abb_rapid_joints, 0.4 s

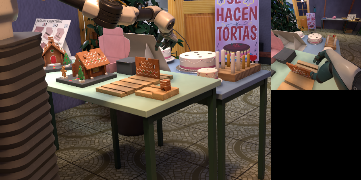R joints 4 63 72 96 -42 7, 469 -575 184, 29 52 -80, 89 -45 3, 32, tips 15 23 124, 23 70 126, 7 70 125, -10 40 66, -22 39 59. Torso joints 454. Base. Camera -1359 -1033 536, 91 30 -29, 29 -95 -7
MoveAbsJ [3.9,63.4,71.8,95.5,-42.1,6.7], vmax, fine, tool0;
g_MoveTo 32.1;
Set_thumb [14.9,23.1,124.3];
Set_index [23.5,70.5,125.6];
Set_middle [6.5,70.1,125.1];
Set_ring [-10.1,40.1,66.3];
Set_little [-21.7,38.8,59.2];
Set_torso [454.2];
Set_base [0.0,0.0,0.0];

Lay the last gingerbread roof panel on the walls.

MoveAbsJ [14.1,52.7,53.8,95.6,-45.3,-9.7], vmax, fine, tool0;
Set_thumb [15.1,23.1,124.2];
Set_ring [-10.1,40.1,66.4];
Set_little [-21.4,38.8,59.2];
Set_base [-0.1,-0.1,0.0];
